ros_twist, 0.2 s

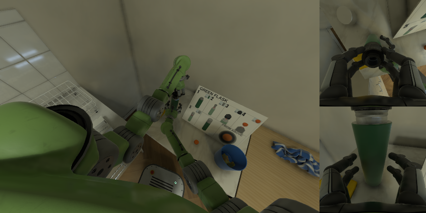R 621 97 82, 97 6 -24, 6 -100 0, 74, tips 18 -45 147, 18 45 147, -18 45 147, -18 -45 147. L 631 97 200, 0 0 -100, -60 -80 0, 35, tips 19 26 146, 18 -25 146, -18 -25 146, -18 25 146. Base. Camera 101 26 790, 54 20 -82, 35 -94 0

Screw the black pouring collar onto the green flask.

right_twist: {linear: {x: 0.000, y: 0.000, z: 0.000}, angular: {x: 0.00, y: 0.00, z: 0.00}}
right_gripper: {position: 0.056}
right_thumb: {thumb_x: 0.000, thumb_y: 0.044, thumb_z: 0.000}
right_index: {index_x: 0.000, index_y: -0.044, index_z: 0.000}
right_middle: {middle_x: 0.000, middle_y: -0.044, middle_z: 0.000}
right_ring: {ring_x: 0.000, ring_y: 0.044, ring_z: 0.000}
left_twist: {linear: {x: 0.000, y: 0.000, z: 0.000}, angular: {x: 0.00, y: 0.00, z: 0.00}}
left_gripper: {position: 0.020}
left_thumb: {thumb_x: 0.000, thumb_y: 0.000, thumb_z: 0.000}
left_index: {index_x: 0.000, index_y: 0.000, index_z: 0.000}
left_middle: {middle_x: 0.000, middle_y: 0.000, middle_z: 0.000}
left_ring: {ring_x: 0.000, ring_y: 0.000, ring_z: -0.005}
cmd_vel: {linear: {x: 0.000, y: 0.000}, angular: {z: 0.00}}
